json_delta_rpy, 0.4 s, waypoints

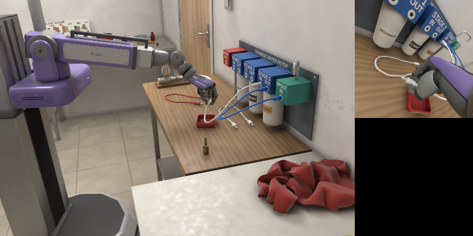R 696 52 874, 14 -4 -99, 93 -35 15, 10, tips 15 35 121, 23 60 122, 6 61 122, -8 28 64, -17 31 56. Base. Camera 682 -1296 1415, -9 91 -41, 100 7 -6

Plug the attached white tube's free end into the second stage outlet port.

{"arm": {"position": {"x": 19.4, "y": -19.9, "z": 31.0}, "rotation": {"roll": 13.1, "pitch": -5.0, "yaw": -22.3}, "grip": 0.00, "thumb": {"thumb_x": 2.2, "thumb_y": 18.3, "thumb_z": -7.6}, "index": {"index_x": -1.5, "index_y": -10.0, "index_z": -2.8}, "middle": {"middle_x": 0.1, "middle_y": -10.3, "middle_z": -4.2}, "ring": {"ring_x": -0.2, "ring_y": 0.0, "ring_z": 0.5}, "little": {"little_x": 0.6, "little_y": -0.3, "little_z": 1.0}}, "base": {"forward": 0.2, "left": 0.1, "turn_left": 0.0}}
